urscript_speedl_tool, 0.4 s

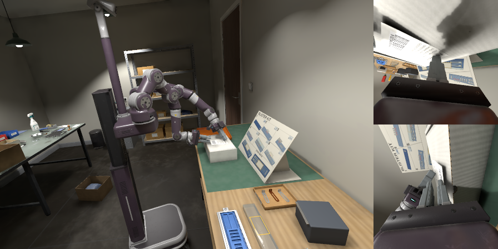R 98 507 1130, 96 27 6, -27 96 -1, 14. L 212 519 1143, 37 76 -53, 82 -1 57, 0. Base. Camera 618, -4 32 95, 99 11 0

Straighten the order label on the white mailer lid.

speedl(in_tool([0.000, -0.029, 0.075, -0.57, 0.00, 0.00]), a=5) # right
rq_move(216) # right
speedl(in_tool([0.000, 0.000, 0.000, 0.00, 0.00, 0.00]), a=5) # left
rq_move(255) # left
set_base([0.000, 0.000, 0.000])
